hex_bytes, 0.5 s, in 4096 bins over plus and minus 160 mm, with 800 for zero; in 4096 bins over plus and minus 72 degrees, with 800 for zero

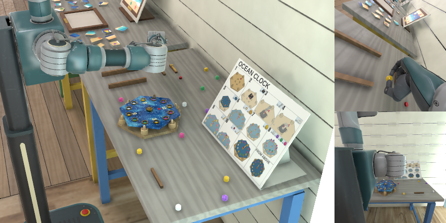R -70 1001 1879, 3 100 1, -15 0 99, 5, tips 18 31 107, 18 59 108, 7 44 65, -10 41 58, -21 40 53. Base. Camera 1049, 0 55 83, 100 0 0

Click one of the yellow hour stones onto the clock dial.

9523577A48048045D1FFF80B84C7E78107C07DA80080D7F47F28107E17F98107F1800800800
